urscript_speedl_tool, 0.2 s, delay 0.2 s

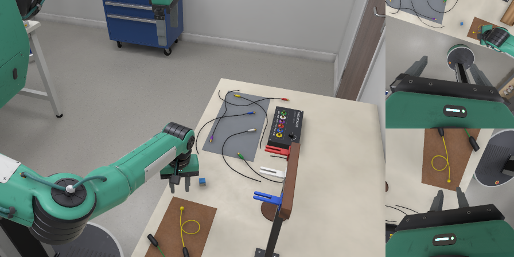R -47 798 639, -1 100 -1, -99 -1 -12, 33. L -71 393 866, 0 100 0, -21 0 -98, 110. Camera 1707, -1 66 75, 100 1 0

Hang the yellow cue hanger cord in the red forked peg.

speedl(in_tool([-0.009, -0.010, 0.113, 0.00, 0.03, 0.32]), a=5) # right
rq_move(178) # right
speedl(in_tool([0.000, 0.000, 0.000, 0.00, 0.00, 0.00]), a=5) # left
rq_move(0) # left
